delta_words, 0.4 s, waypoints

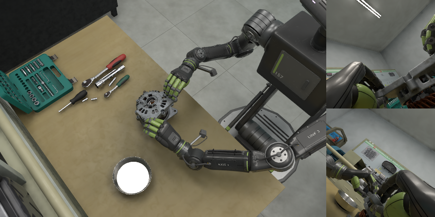R 33 1078 633, -50 48 -72, -14 -87 -48, 14, tips 19 31 124, 20 63 125, 4 56 124, -12 53 120, -28 59 110. L -58 1080 521, -77 33 55, 28 94 -17, 10, tips 14 -33 123, 17 -57 125, 3 -59 125, -12 -54 121, -28 -56 109. Camera 1968, -1 88 47, 100 1 0

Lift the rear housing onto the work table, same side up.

R right 1 up 1 tipaway 1 close 14t492537482i501481493m501496499r500500500l500501500 L up 3 near 2 tipaway 0 close 10t506467485i503519492m502509495r500500500l500500500
